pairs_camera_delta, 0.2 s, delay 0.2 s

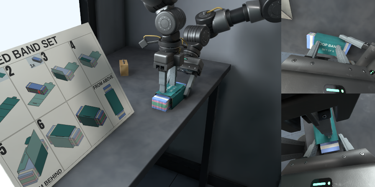R 121 -13 1002, -36 92 -16, -83 -25 49, 68. L 89 -27 956, 1 89 45, 55 -38 74, 54. Base. Camera 467, 0 -89 -45

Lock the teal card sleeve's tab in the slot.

R: position x=+0 y=+0 z=+0 rotation rx=+0.0 ry=+0.1 rz=+0.1 grip=-1 | L: position x=+0 y=+3 z=+2 grip=+1 | base forward=+0 left=+0 turn_left=+0.0
